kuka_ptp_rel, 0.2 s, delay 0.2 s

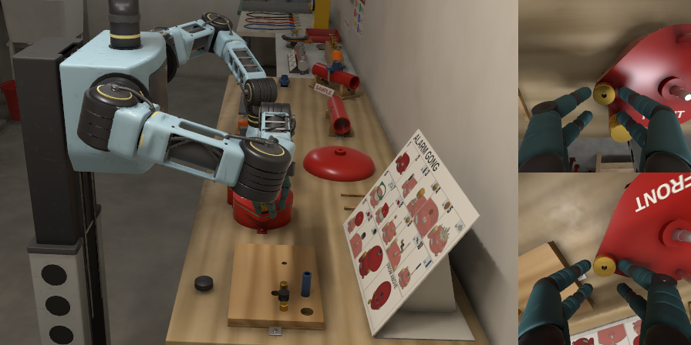R joints 75 12 -90 102 75 -90 24, 365 39 78, 0 0 -100, 40 91 0, 34, tips 19 -25 131, 19 25 131, -19 25 131, -19 -25 131. L joints 101 70 -120 136 -101 74 -26, 330 231 79, 0 0 -100, -5 -100 0, 34, tips 19 25 131, 19 -25 131, -19 -25 131, -19 25 131. Torso joints 771. Base. Camera 340 -1209 733, 0 91 -41, 100 2 4

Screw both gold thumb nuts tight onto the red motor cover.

R: PTP_REL {A1 1.04, A2 -1.51, A3 -1.06, A4 -0.62, A5 0.87, A6 0.83, A7 -24.31}
R: GRIP(34.1)
L: PTP_REL {A1 -1.85, A2 -1.48, A3 2.41, A4 -1.26, A5 0.45, A6 0.61, A7 25.97}
